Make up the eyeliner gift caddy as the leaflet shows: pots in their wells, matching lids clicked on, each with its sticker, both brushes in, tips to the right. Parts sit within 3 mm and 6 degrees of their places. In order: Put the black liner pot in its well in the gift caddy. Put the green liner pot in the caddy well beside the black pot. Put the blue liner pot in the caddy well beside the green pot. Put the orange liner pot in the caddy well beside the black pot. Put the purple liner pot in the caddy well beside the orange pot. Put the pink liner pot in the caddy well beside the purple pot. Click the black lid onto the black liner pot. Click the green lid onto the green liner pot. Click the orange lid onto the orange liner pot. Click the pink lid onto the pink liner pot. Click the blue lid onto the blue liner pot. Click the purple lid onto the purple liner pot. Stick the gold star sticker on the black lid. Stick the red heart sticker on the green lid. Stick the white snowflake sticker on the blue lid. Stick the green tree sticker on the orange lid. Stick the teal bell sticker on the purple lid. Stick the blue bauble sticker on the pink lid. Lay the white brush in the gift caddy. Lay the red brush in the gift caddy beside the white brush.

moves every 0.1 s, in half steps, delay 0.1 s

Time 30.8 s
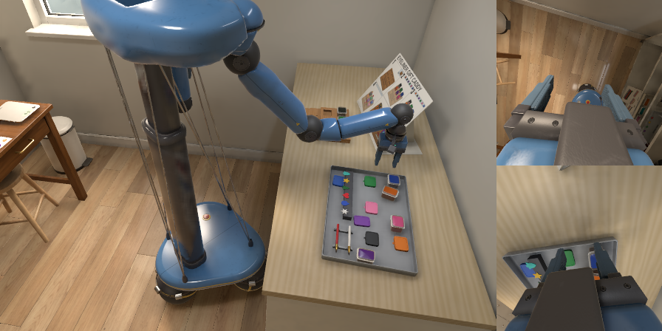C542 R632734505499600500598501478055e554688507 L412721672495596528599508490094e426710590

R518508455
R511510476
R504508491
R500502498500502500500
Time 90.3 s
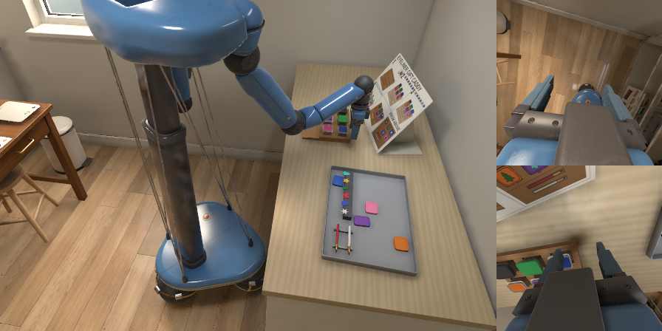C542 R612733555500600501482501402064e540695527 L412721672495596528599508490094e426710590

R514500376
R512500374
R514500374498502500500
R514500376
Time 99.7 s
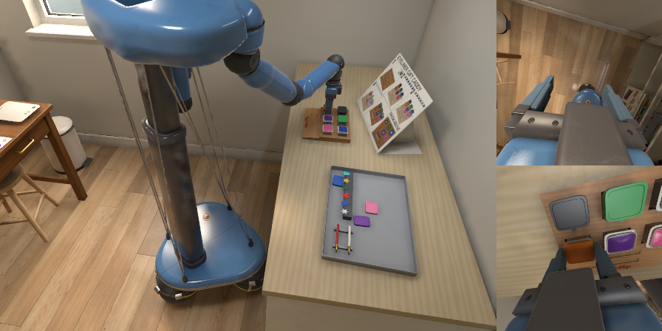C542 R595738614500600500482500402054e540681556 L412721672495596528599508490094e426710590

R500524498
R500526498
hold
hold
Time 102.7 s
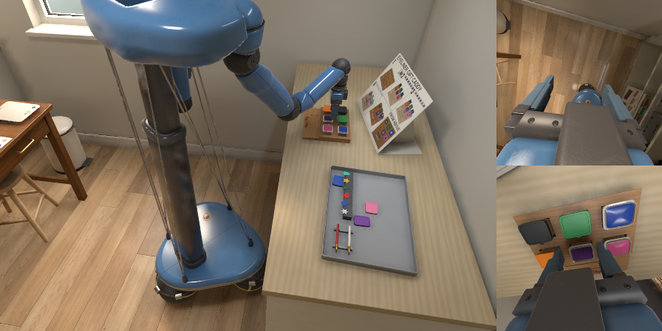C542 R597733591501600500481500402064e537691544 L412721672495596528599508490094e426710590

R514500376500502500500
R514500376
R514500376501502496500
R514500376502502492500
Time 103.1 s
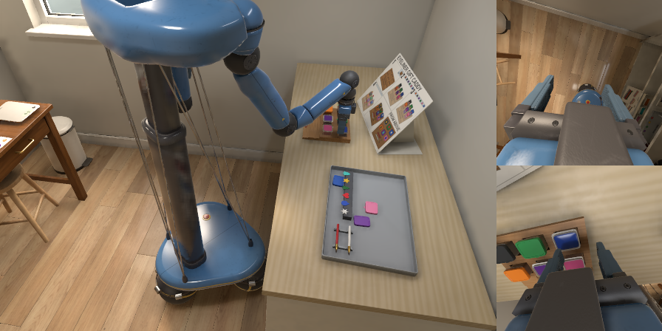C542 R600733564501600501480501402064e533699529 L412721672495596528599508490094e426710590

R514500376500502492500
R514500376
R516500377499502496500
R515500379
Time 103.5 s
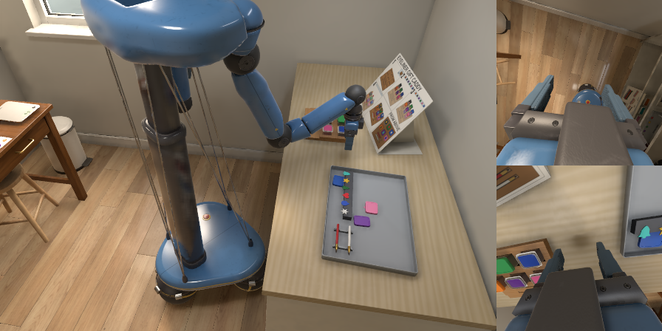C542 R603733537506600502479503402064e528703518 L412721672495596528599508490094e426710590

R514502376496502499500
R514500376
R514500376496502501500
R516500377
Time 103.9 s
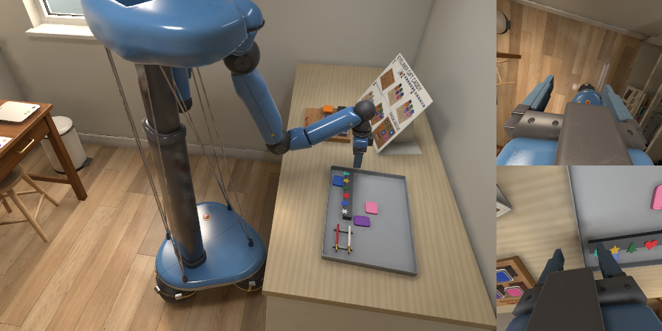C542 R605733510507600501478503403064e527704509 L412721672495596528599508490094e426710590

R516500377497502504500
R515500379497502505500
R514502382498500508500
R513506388500500508500
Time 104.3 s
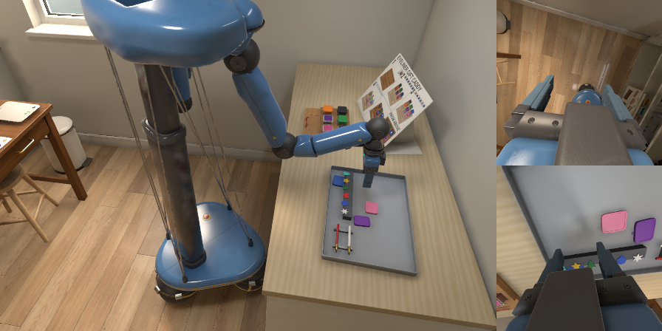C542 R608733483504600500476501403064e531702501 L412721672495596528599508490094e426710590

R511516410499502506500
R509526437
R505528464
R501522486
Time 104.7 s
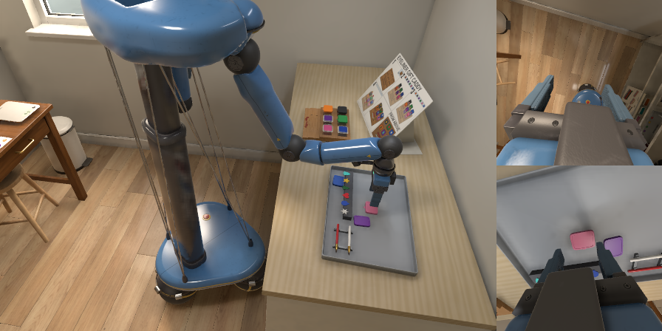C542 R610738466500600500476500403064e537698493 L412721672495596528599508490094e426710590

R500512498
R500506500500500500500
hold
hold
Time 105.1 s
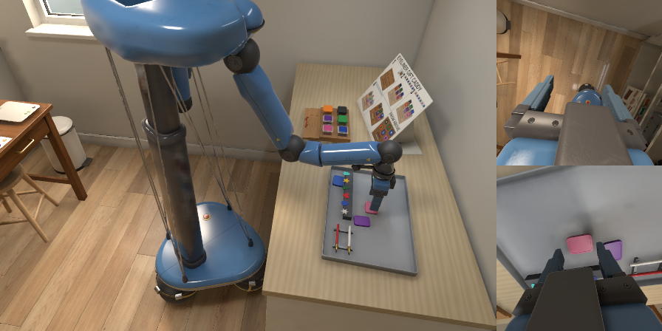C542 R610740465500600500476500403064e536698492 L412721672495596528599508490094e426710590

hold
R498518500
R496538499
R496534497
R500520498
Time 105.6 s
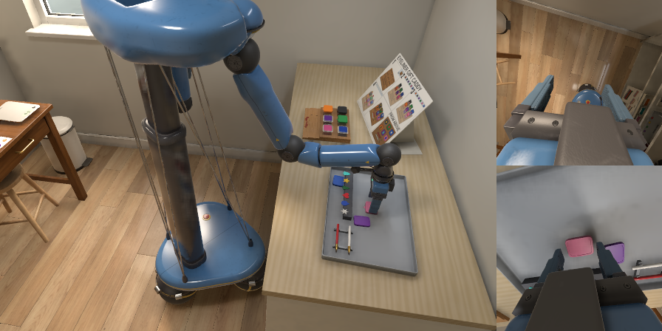C542 R609744465500600500476500403064e536699492 L412721672495596528599508490094e426710590

R500510500
R500506500
R500502500
R500500500
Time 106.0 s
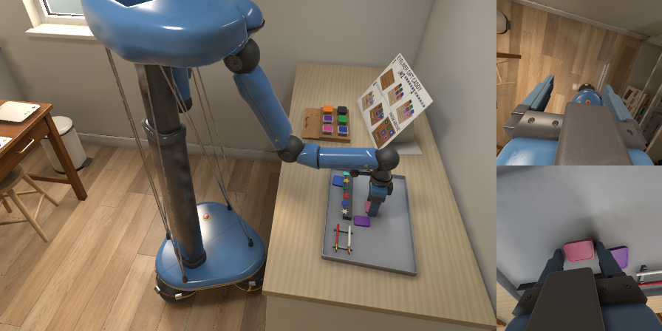C542 R609748465500600500476500403064e535699493 L412721672495596528599508490094e426710590

R500500500500498500480
hold
R500500500500500500500
hold
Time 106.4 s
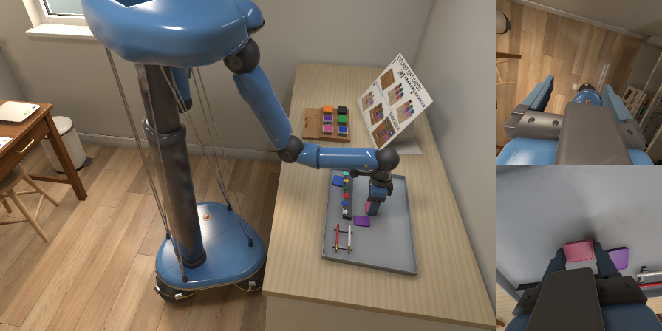C542 R609748465500600500477500403055e535699493 L412721672495596528599508490094e426710590

hold
hold
R500490500
R500478502
R498456510
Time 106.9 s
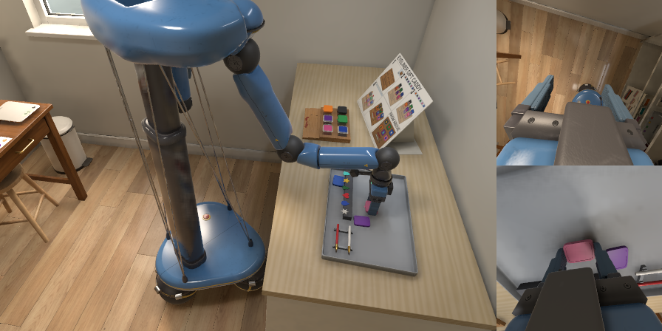C542 R609746465500600500476500403054e535699493 L412721672495596528599508490094e426710590

R495440523
R488444559499500496500
R481460592500498492500
R475480609500498492500
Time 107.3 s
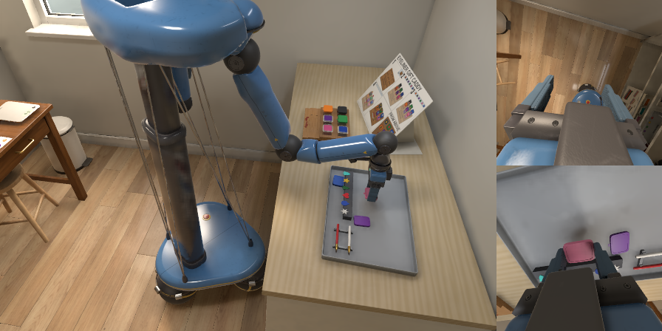C542 R608735474503600499477500403054e534700495 L412721672495596528599508490094e426710590

R474494615499498494500
R475500617501498494500
R475502617503498495500
R476502616505498497500
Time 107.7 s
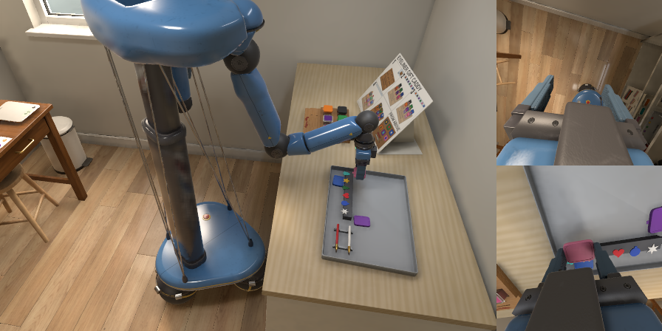C542 R603733499508600498478500402054e525705505 L412721672495596528599508490094e426710590

R476502616504498499500
R475502617504498499500
R475502617504498499500
R475500617504498501500
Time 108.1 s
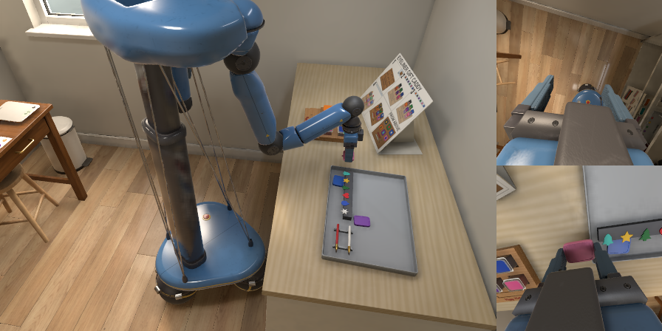C542 R598733524510599501479503402054e520706511 L412721672495596528599508490094e426710590

R476500616504496503500
R476502616504496503500
R476502616503498505500
R477500612503498507500
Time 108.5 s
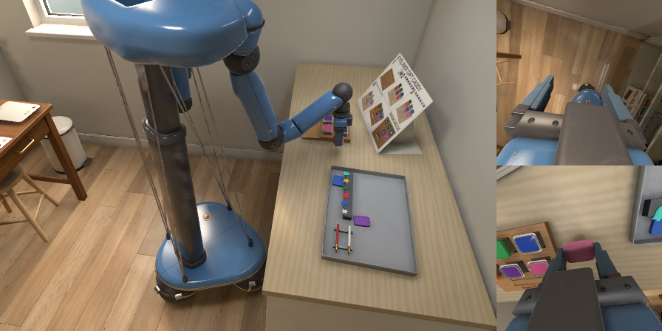C542 R593734550509600503482504402054e520706518 L412721672495596528599508490094e426710590

R478502604501498506500
R482504586499500506500
R486504567499500506500
R491506543499500506500
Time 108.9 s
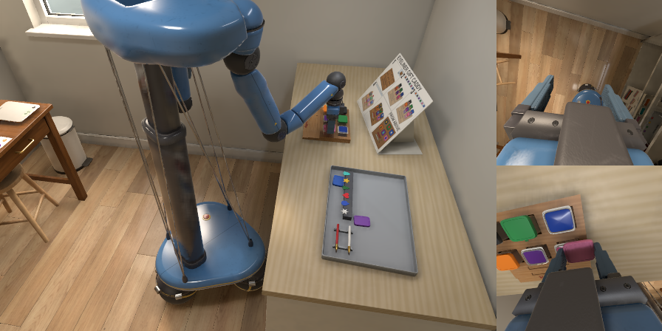C542 R589734571504600502482502402054e524703527 L412721672495596528599508490094e426710590

R495506523497500504500
R498504510
R499502504500500502500
hold
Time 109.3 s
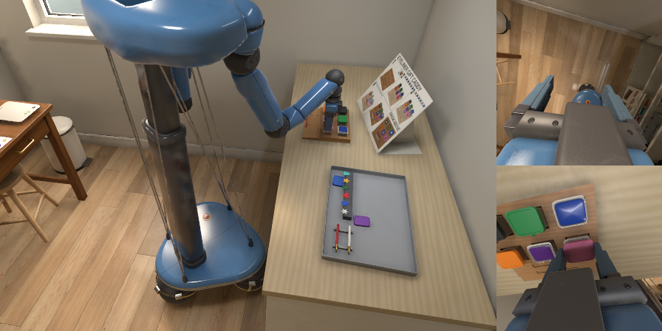C542 R588735575501600500482501402054e526701530 L412721672495596528599508490094e426710590

hold
hold
R500508500
R500516500500498502500
R500518500
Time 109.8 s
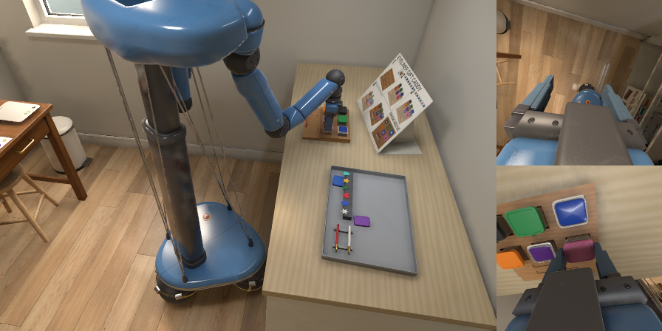C542 R588736575501600500482500402054e526701530 L412721672495596528599508490094e426710590

R502516500500500500500
R500518500
R500526500
R500526500
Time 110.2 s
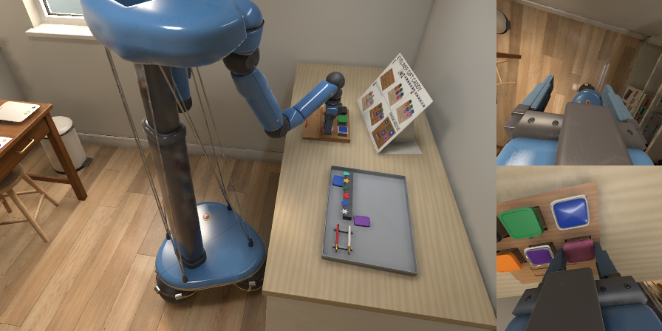C542 R588738576501600500483501402054e526701530 L411721672495596528599508490094e426710590

hold
hold
R500514500
R500506500
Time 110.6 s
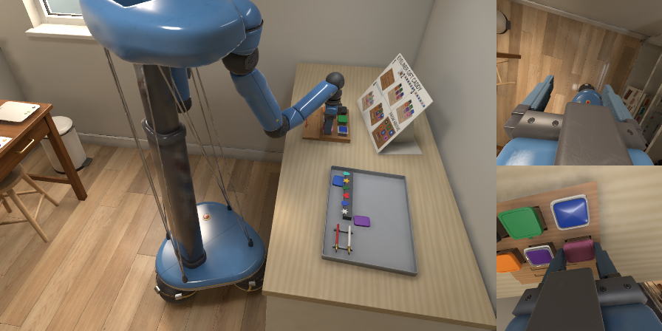C542 R588739576501600500483501402054e526701530 L411722672495596528599508490094e426710590

R500496500
R500490500
R500490500
hold
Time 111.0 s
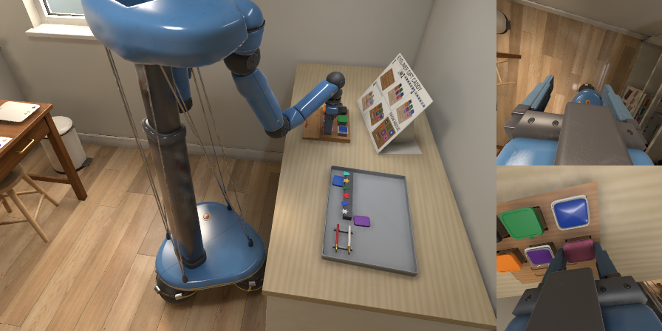C542 R588738576500600500483500402054e526701530 L412721672495596528599508490094e426710590

R498496498
hold
R500500500
hold
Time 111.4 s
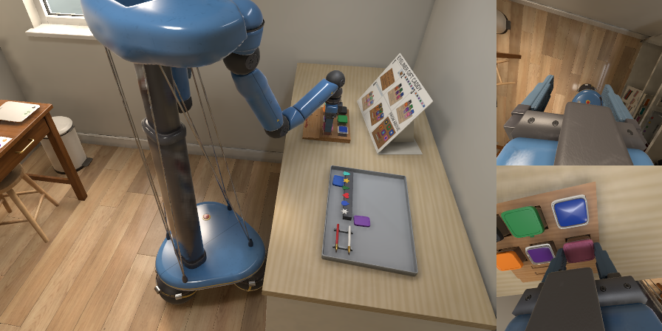C542 R588737576500600500483500402054e526701530 L412721672495596528599508490094e426710590

hold
hold
R500504500
R500508500500500500510
R500508500
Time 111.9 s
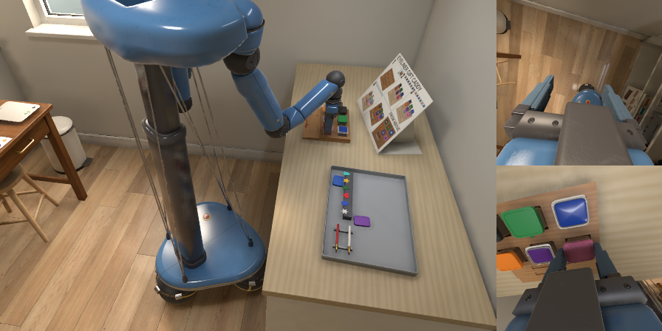C542 R588737576500600500483500402054e526701530 L412721672495596528599508490094e426710590

hold
hold
hold
hold
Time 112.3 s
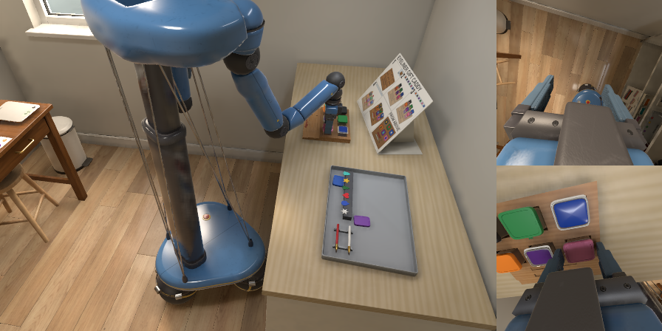C542 R588738576500600500483500402064e526701530 L412721672495596528599508490094e426710590

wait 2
R500490500
R499480494
R498476471504502493500
R498480442509504488500
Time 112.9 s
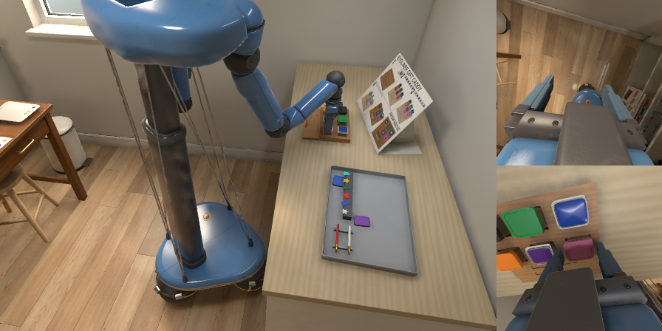C542 R588736575500600500483500402064e526701530 L412721672495596528599508490094e426710590

R498486412508504489500
R498494393504504491500
R497500385502506492500
R497500385499506494500
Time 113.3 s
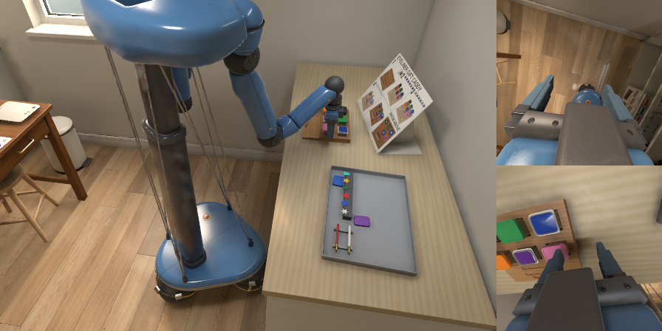C542 R587733558509599505480507402064e517706520 L412721672495596528599508490094e426710590

R497500385497506495500
R497500385495506497500
R496502383495506497500
R497502385496506497500
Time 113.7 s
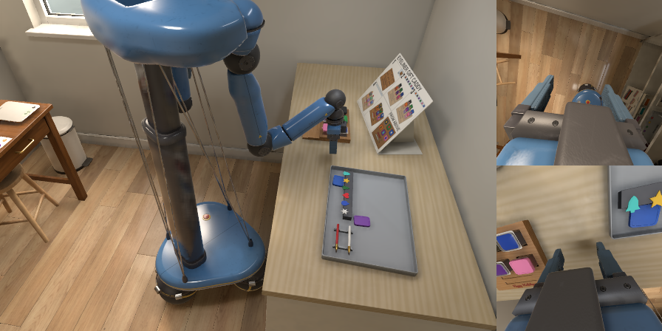C542 R586733533513599504476507403064e509709512 L412721672495596528599508490094e426710590

R499504389496506499500
R498508400493506503500
R498518420494504507500
R500526443496502509500
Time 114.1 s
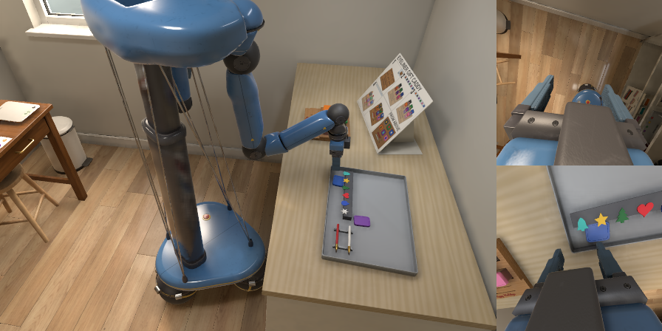C542 R585734509513599501472505404064e505709508 L412721672495596528599508490094e426710590

R501526467498502510500
R500520488498500508500
R501512496499500506500
hold
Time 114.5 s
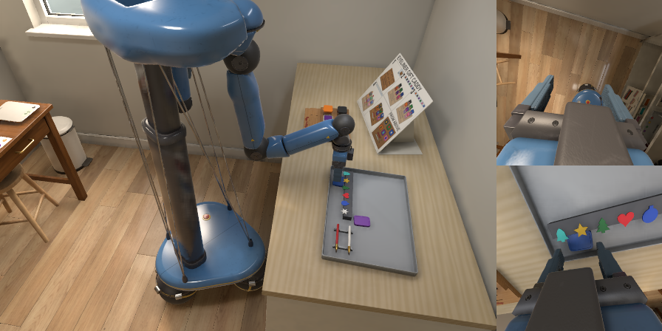C542 R585739501507600500471502404064e507709507 L412721672495596528599508490094e426710590

hold
hold
hold
R498520500501500506500
R498538500500498510500
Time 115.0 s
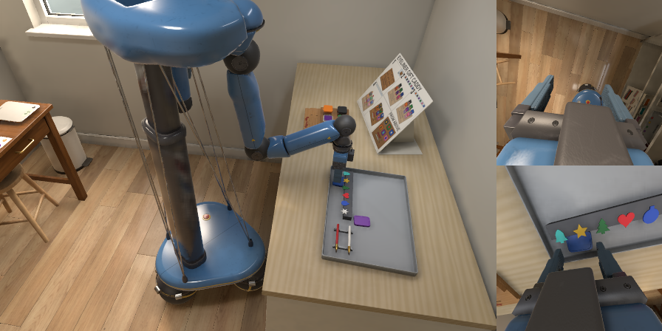C542 R585740501505600500470501404064e507709507 L412721672495596528599508490094e426710590

R500534498
R500522498500500502500
R500514500
R500508500
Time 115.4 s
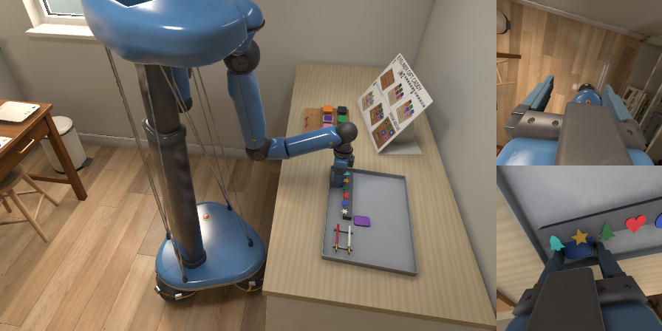C542 R585747500500600500471500404064e508709507 L412721672495596528599508490094e426710590

hold
hold
R500500500500500500480
hold
hold
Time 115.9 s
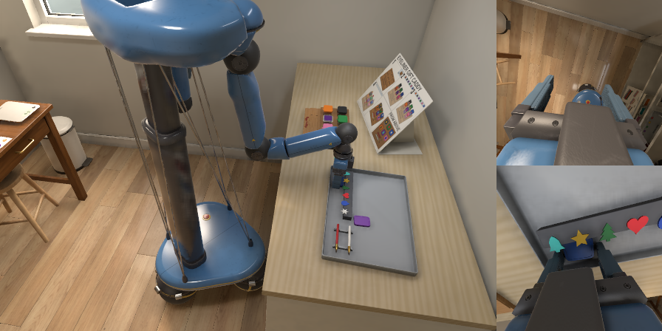C542 R585748500500600500471500404064e507709507 L412721672495596528599508490094e426710590

hold
hold
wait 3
R496498501502500502500
R493496503
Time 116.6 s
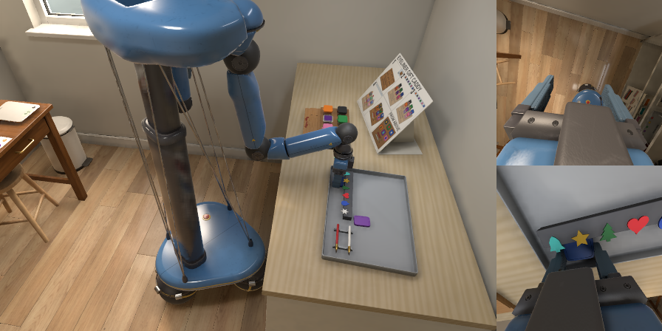C542 R585748500500600500471500404054e508709507 L412721672495596528599508490094e426710590

R491492506500498500500
R490488508498496498500
R492484507499494494500
R495482505498494489500
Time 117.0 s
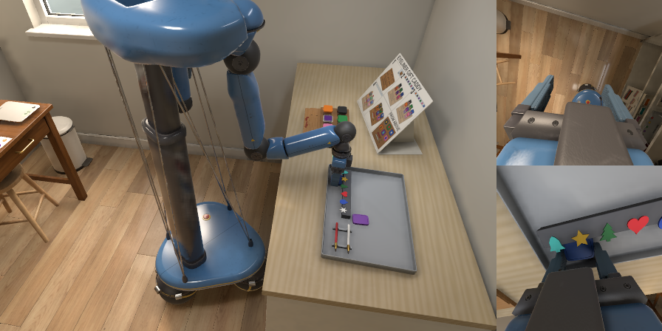C542 R583747502500600501473501404054e506709507 L412721672495596528599508490094e426710590

R497480504495496487500
R502480502491500484500
R501480504493504484500
R502478502495510485500
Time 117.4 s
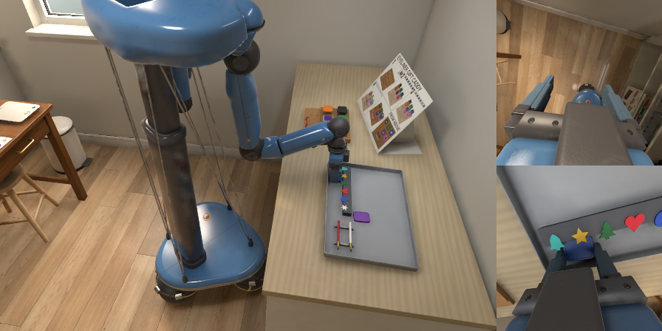C542 R583743503510599498475501403055e502710507 L412721672495596528599508490094e426710590

R502476498496516489500
R504476501494516489500
R507472516492490490500
R510470531491460494500
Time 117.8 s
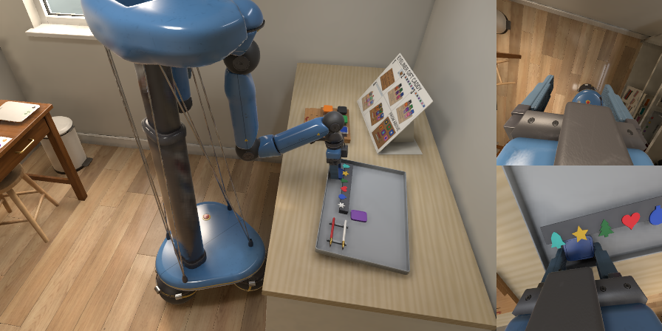C542 R584738503519598493468500405055e499710508 L412721672495596528599508490094e426710590

R513476546490436498500
R516484552489426502500
R518492553487426503500
R516494550483428505500
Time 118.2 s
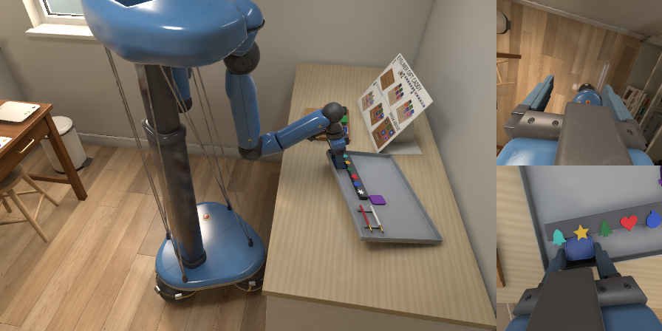C542 R587734513521598497515494401055e501710508 L412721672495596528599508490094e426710590

R516496552485424505500
R515498554487422505500
R514502550489428506500
R508502528495458505500
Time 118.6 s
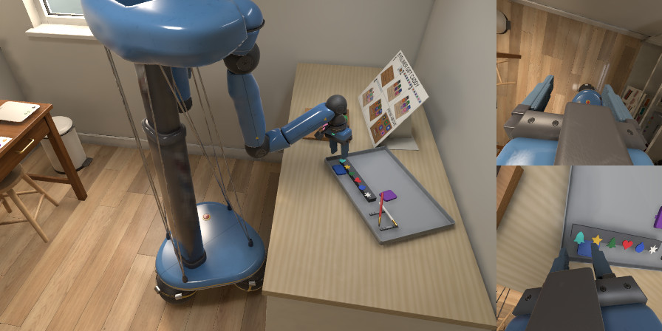C542 R590733525519598497565485426044e507709510 L412721672495596528599508490094e426710590

R503500507500488502500
R500500498500498500500
hold
hold
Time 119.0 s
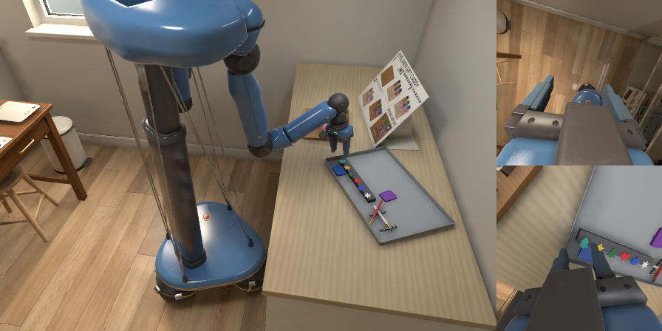C542 R591734527518598498574485435044e510709511 L412721672495596528599508490094e426710590

hold
hold
hold
hold
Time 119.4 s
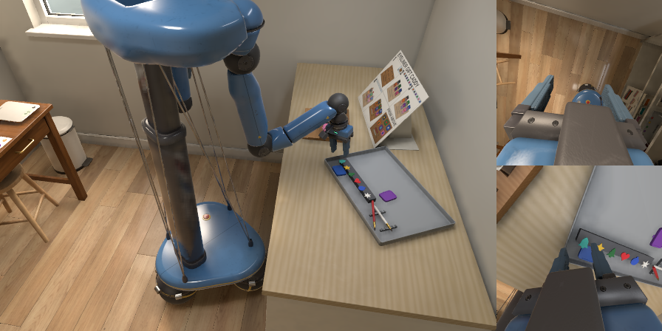C542 R591734527518598498574485435044e510709511 L412721672495596528599508490094e426710590

R495500483506526501521
R493500466511552504500
R492500460513560505500
R492504460511560506500
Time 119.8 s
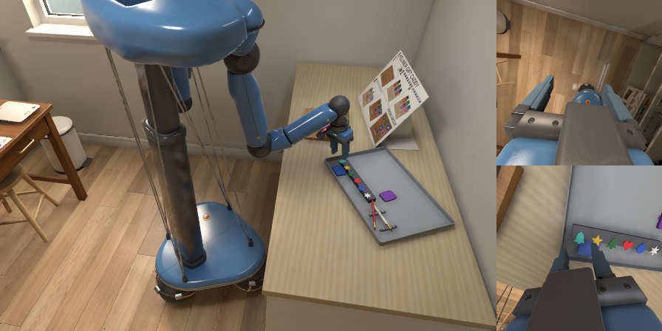C542 R590734522516599499556491417050e509709510 L412721672495596528599508490094e426710590

R493516464508552512500
R494526470505540513500
R497526483501522513500
R499518494500506508500
